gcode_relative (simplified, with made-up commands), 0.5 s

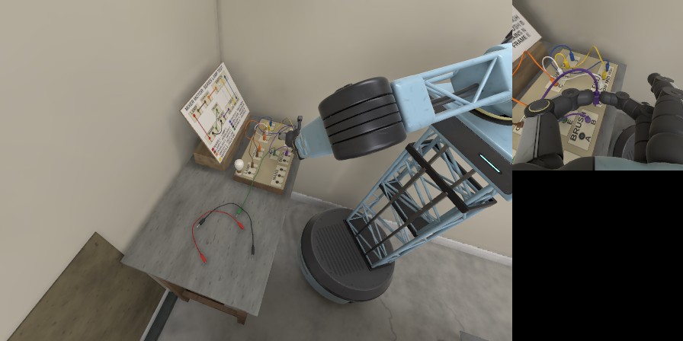R 387 -404 962, -24 -79 -57, -96 28 2, 6, tips 0 -18 158, 30 94 176, 0 12 159, -30 94 176. Base. Camera 820 333 1732, -20 -58 -79, -96 26 6

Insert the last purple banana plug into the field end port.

G91 G1 X-10.8 Y-30.0 Z-43.3 A-6.0 B1.2 C0.1 S0.0
